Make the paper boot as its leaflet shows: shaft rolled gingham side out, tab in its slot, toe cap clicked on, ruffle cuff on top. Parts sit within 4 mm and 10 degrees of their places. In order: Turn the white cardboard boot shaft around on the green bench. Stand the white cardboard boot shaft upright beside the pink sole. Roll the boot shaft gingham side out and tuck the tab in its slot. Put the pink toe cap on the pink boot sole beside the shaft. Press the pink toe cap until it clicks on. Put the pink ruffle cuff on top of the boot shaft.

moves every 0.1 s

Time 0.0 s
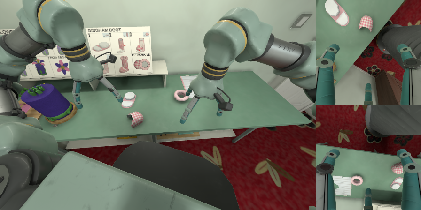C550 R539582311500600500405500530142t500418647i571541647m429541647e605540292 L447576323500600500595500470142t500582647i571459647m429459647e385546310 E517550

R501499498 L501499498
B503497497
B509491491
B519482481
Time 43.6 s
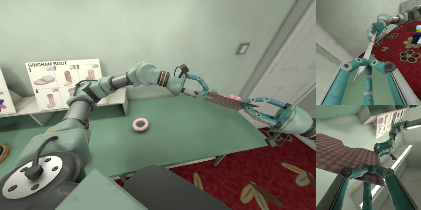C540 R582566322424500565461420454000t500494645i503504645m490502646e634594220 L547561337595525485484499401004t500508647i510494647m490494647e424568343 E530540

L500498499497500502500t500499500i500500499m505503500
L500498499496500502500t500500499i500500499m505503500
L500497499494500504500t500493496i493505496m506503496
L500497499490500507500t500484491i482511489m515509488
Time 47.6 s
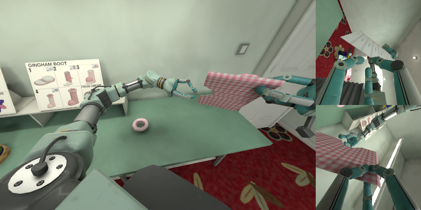C540 R579543315413504549478408469000t500494645i503504645m490502646e637579227 L544578356589509456533421551024t500520646i518490646m483490646e434577344 E530540

R494465490491492505500 L494535495450482509500
R496473492493494503500 L495527495462486507500
R497484495496496502500 L496516496477491504500
hold
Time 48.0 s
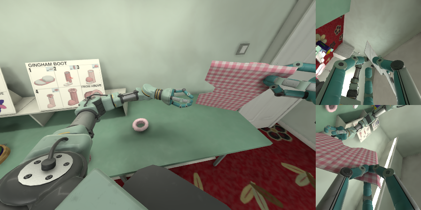C540 R577535313410504543484405475000t500494645i503504645m490502646e637573230 L543587355595500468528450582024t500520646i518490646m483490646e426585340 E530540

R499496498
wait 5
L500498498
hold
hold
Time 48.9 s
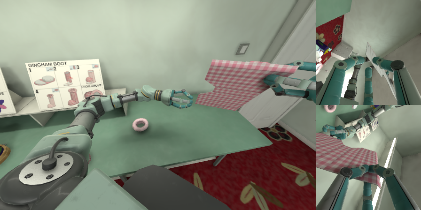C540 R577535313409504542484405475000t500494645i503504645m490502646e637572231 L543587355595500469528452583024t500520646i518490646m483490646e425585339 E530540

hold
L501498498499500500500
L504499497498500500500t500498500i498501500m502501500
L511499494497500499500t500495498i494503497m506503497
L517500492497500499500t500498500i498501500m502501500
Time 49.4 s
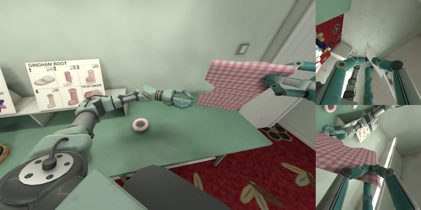C540 R577535313409504542484405475000t500494645i503504645m490502646e637572231 L545587355595499469527453584018t500517646i515492645m486492645e426586339 E530540

L523500489t500494498i493504497m507504497
L525500489t500501501i501499502m499499502
L523499490t500496499i495503498m505503498
L518499492499500500500t500499502i500500502m500500502
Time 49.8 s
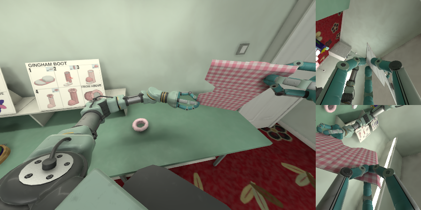C540 R577535313409504542484405475000t500494645i503504645m490502646e637572231 L552587352595498469527454585012t500515645i512493645m488493645e431587341 E530540

L511498494497500501500t500497501i498501501m502501501
L506498497495500502500t500497501i499500502m501501502
Lt500495500i497502501m503502501
L500498499499500501500t500495500i496502500m504503500
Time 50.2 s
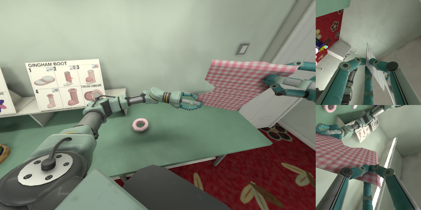C540 R577535313409504542484405475000t500494645i503504645m490502646e637572231 L554587351595498469528458586008t500511647i511494647m490494647e433587341 E530540

L499499500502500499500t500495500i495503500m505503500
L499499500505500498500t500500499i495503499m506503499
L500498500510500496500t500495497i495503497m506504496
L500497501517500494500t500486492i485509489m515510489
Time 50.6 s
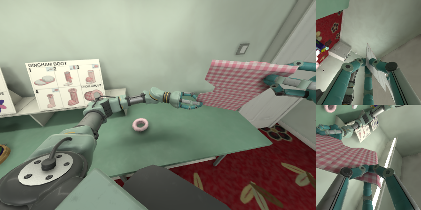C540 R577535313409504542484405475000t500494645i503504645m490502646e637572231 L554587351595498468527454585002t500510647i507496647m493495647e433588341 E530540

L501496502531499490500t500478487i478514481m523514480
L501495503543499486500t500477486i476515480m525515479
L501494504554499482500i476515480m525515479
L501493504560499480500e509511498
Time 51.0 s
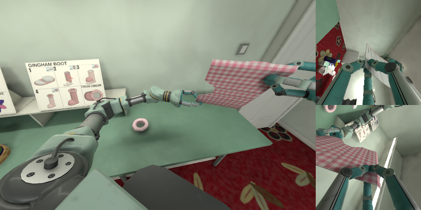C540 R577535313409504542484405475000t500494645i503504645m490502646e637572231 L554586353595498468517419556000t500508646i503496644m496496645e435590341 E530540

L501492504564499479500
L501490502565499479500i480515482
L500490501566499478500
L499489499566498478500
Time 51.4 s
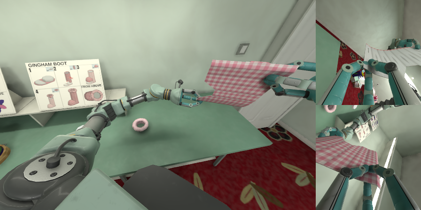C540 R577535313409504542484405475000t500494645i503504645m490502646e637572231 L555584354595498468496400492000t500508646i502494644m494498646e437594340 E530540

L499490498566498478500
L499490496563499479500
L499493497547499485500
L499495498529500491500
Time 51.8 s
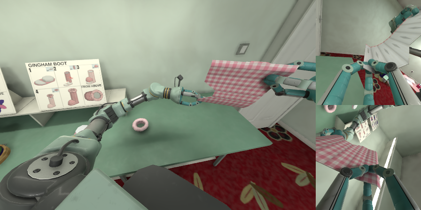C540 R577535313409504542484405475000t500494645i503504645m490502646e637572231 L555581353595498469478425437000t500508646i501494643m494498646e438597338 E530540

hold
hold
hold
hold
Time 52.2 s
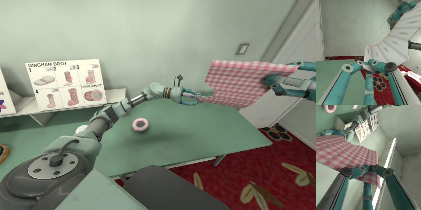C540 R577535313409504542484405475000t500494645i503504645m490502646e637572231 L555581353595499468476430432000t500508646i500494643m493499646e438598338 E530540

L499497497517499494500
L498495495532499489500
L498495494539499487500
L498495495535499489500
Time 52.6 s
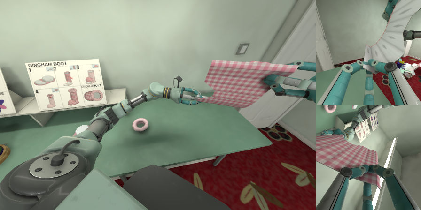C540 R577535313409504542484405475000t500494645i503504645m490502646e637572231 L554580352595498469472454416000t500508646i500494643m493499646e439599338 E530540

L499496497523499493500
hold
hold
hold
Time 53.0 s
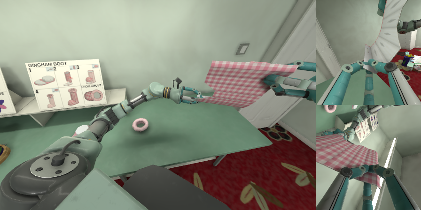C540 R577535313409504542484405475000t500494645i503504645m490502646e637572231 L554580352595499469470468410000t500508646i500494643m493499646e439600337 E530540

hold
L499499498499500500500t500484490i485512488m521510485
L499500499493500502500t500494497i495505497m508504496
L500501500485500504500t500501500i501500500m499500500
L500502502471501509500t500502500i502499500m499499500e500492504
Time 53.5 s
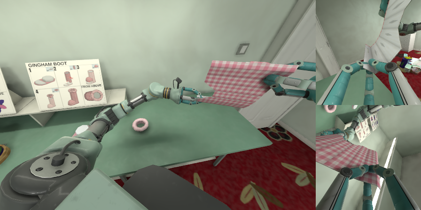C540 R577535313409504542484405475000t500494645i503504645m490502646e637572231 L554580352595499469471463412001t500509647i501493644m491499647e439600337 E530540

L501503503458501514500t500503500i503499500m498498499
L501505504446501518500t500504500i504499500m498498499
L501506503439501520500t500508500i509499502m495495500
L500507501436501521500t500506500i510498502m496495500
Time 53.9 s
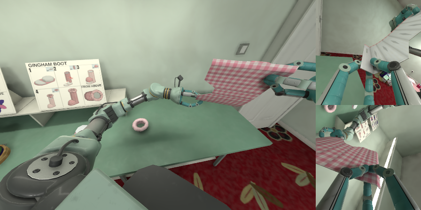C540 R577535313409504542484405475000t500494645i503504645m490502646e637572231 L555582353595499469479422441009t500514647i505491644m488496646e438597339 E530540

L500507500435501521500i511498503
L499506497435501521500i510500502m498497500
L498505495434501521500i505502501
L496501490434501522500i501502500
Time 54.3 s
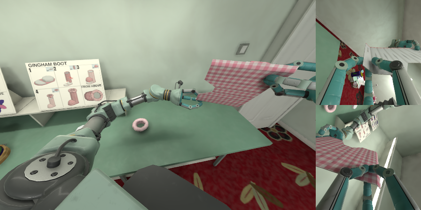C540 R577535313409504542484405475000t500494645i503504645m490502646e637572231 L555585353595498469502401512020t500518647i516491647m485492646e436594339 E530540

L495497487434501522500
L494491485436501521500e487476506
L495487485439501520500
L495486487450500516500
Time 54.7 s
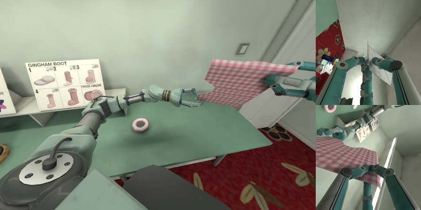C540 R577535313409504542484405475000t500494645i503504645m490502646e637572231 L553582349595498469522432570019t500518647i515491646m485491646e432588341 E530540

L496488491462500513500
L497491494477500508500
hold
hold
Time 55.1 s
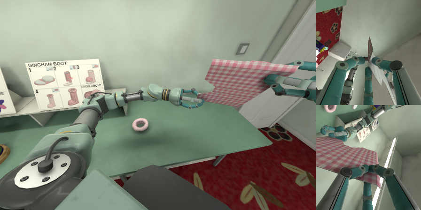C540 R577534313409504542484405475000t500494645i503504645m490502646e637572231 L553580348595499469527454585019t500518647i515491646m485491646e430583342 E530540

hold
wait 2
L499498500502500499500t500495500i496502500m504502500
L499497502504500499500
L499497502505500499500t500495500i496502500m504502500
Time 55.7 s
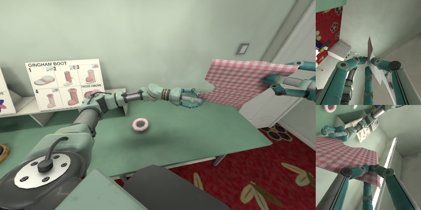C540 R577534313409504542484405475000t500494645i503504645m490502646e637572231 L553580348595499469527454585014t500514647i513492647m487492647e430583342 E530540

L499498502505500499500t500495500i496502500m504503500
L499498500505500499500t500495500i496502500m504502500
L500498500506500498500t500495500i496503500m504503500
L500498500510500497500t500499500i496503500m505503500
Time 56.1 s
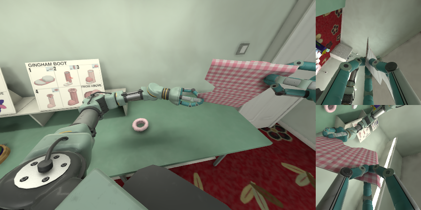C540 R577535313409504542484405475000t500494645i503504645m490502646e637572231 L552580348595499469526450582006t500510647i510494647m490494647e430583342 E530540

L500497501517500495500t500501500i500501500m505503500
L501496502529499491500t500498499i498501499m502502499
L501494503541499487500t500488494i489507493m510506493
L501493504551499483500t500480489i479513485m518511485
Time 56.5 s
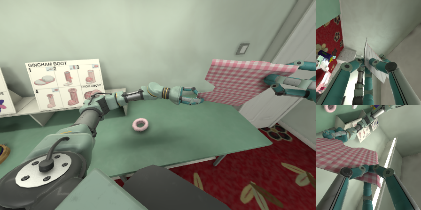C540 R577534313409504542484405475000t500494645i503504645m490502646e637572231 L553579349595500470521429567002t500510647i508494647m494496647e431584342 E530540

L501491504557500482500t500476485i474517478m525515479
L501491503560500481500m524514480
L500490502561500481500i476516479
L500490501561500480500m525514479
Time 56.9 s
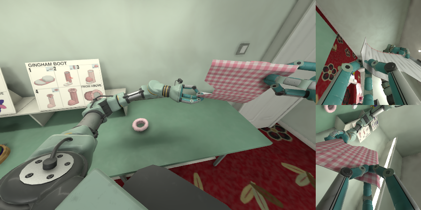C540 R577535313409504542484405475000t500494645i503504645m490502646e637572231 L553577351595500469507403522000t500507646i505494645m495497646e433588341 E530540

L500489499561499480500e508511498
L499490498560499480500e507509498
L499490497557499481500e506508498
L498492496548500485500e506508498
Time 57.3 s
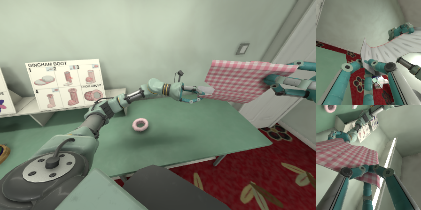C540 R577535313409504542484405475000t500494645i503504645m490502646e637572231 L553574351595499470485412454000t500507646i504494645m494497646e434591340 E530540

L499493497536500489500e506507499
L499495497522500493500e506504500
Lt500484490i482513485m519511485
L499499499499500500500t500494497i493505496m507504496
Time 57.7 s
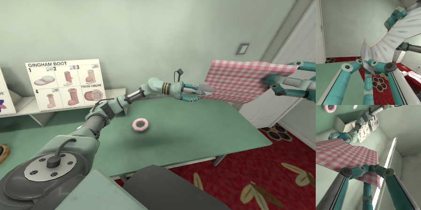C540 R577535313409504542484405475000t500494645i503504645m490502646e637572231 L553573350595499469477432430000t500507646i504494645m494497646e435593340 E530540

L499501500488500504500t500501500i501500500m499500500
L500504501473500509500t500502500i502499500m498499500
L500505502459500513500t500503500i503499500m498499500
L500507501448500516500t500504499i504499499m497498499
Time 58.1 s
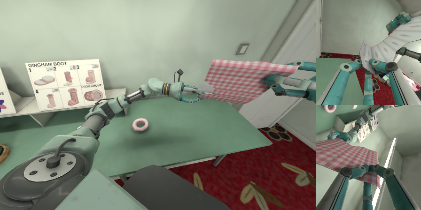C540 R577535313409504542484405475000t500494645i503504645m490502646e637572231 L553574351595499469480422440003t500510647i506492646m492495646e435592340 E530540

L500508500442501518500t500508500i509498500m494496500
L499508497440501519500i510499500
L499506495439501520500t500504500i509499501m495497501
L498503490438500520500t500501500i503500501
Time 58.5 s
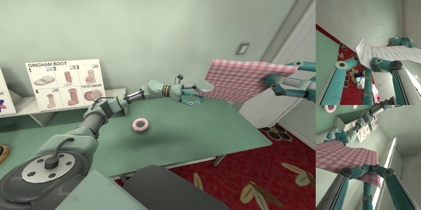C540 R577535313409504542484405475000t500494645i503504645m490502646e637572231 L553577351595499469500400502019t500517646i516491646m486492646e434590341 E530540

L497498486438500520500i500501501e490480504
L497491482439500519500
L496487482443501518500
L497486484452501515500i499500500
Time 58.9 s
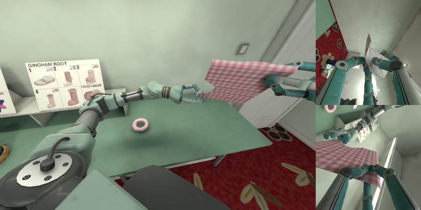C540 R577535313409504542484405475000t500494645i503504645m490502646e637572231 L553576346595499470518423561019t500518646i516491647m485491646e430584342 E530540

L498487488464501512500
L499491492477500508500
hold
hold
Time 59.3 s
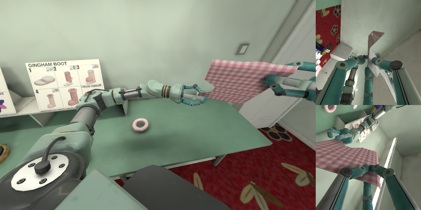C540 R577535313409504542484405475000t500494645i503504645m490502646e637572231 L552573344595499470526448582019t500518646i515491647m485491646e428579342 E530540

hold
hold
hold
L500497501498500501500t500496500i496502500m503502500
L500496502495500502500t500495500i496503500m504503500
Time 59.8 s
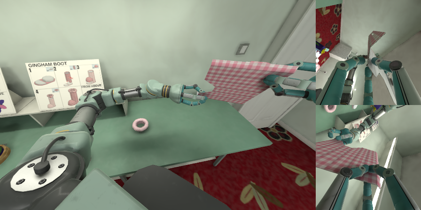C540 R577535313409504542484405475000t500494645i503504645m490502646e637572231 L552572344595500470526450583016t500516646i514492647m486492647e428578342 E530540

L500496502496500501500i496503500
L500497501t500495500i495503500m504503500
L500498500502500499500t500495500i495503500m504502500
L499498500505500498500t500495500i495503500m504502500
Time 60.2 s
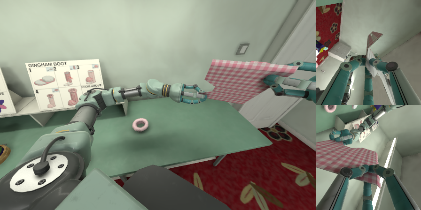C540 R577535313409504542484405475000t500494645i503504645m490502646e637572231 L552572345595499470526452584005t500510647i509495647m491494647e429578343 E530540

L500498500511500497500t500499500i495503500m505503500
L500497501517500495500t500501499i499501499m505503499
L501495502529500491500t500495497i494504496m505503497
L501494504541500487500t500485492i484510488m515509489
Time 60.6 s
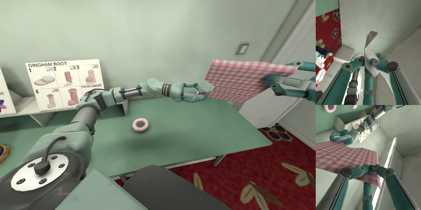C540 R577535313409504542484405475000t500494645i503504645m490502646e637572231 L553571345595500470523435573001t500510646i507496647m494496647e429579343 E530540

L501493504552500483500t500478488i475515480m523513481
L501492504558500481500t500477486i473516477m525515478
L501491503561499480500i474517478m524514479
L500490502563499480500t500479487i474516478e508512499
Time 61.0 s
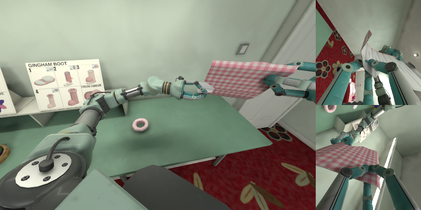C540 R577535313409504542484405475000t500494645i503504645m490502646e637572231 L553570347595499469509405531000t500508646i505495646m495497645e431583342 E530540

L500489501563499480500e509509500
L499489499563500480500
L499489498561500481500
L499490497558500482500
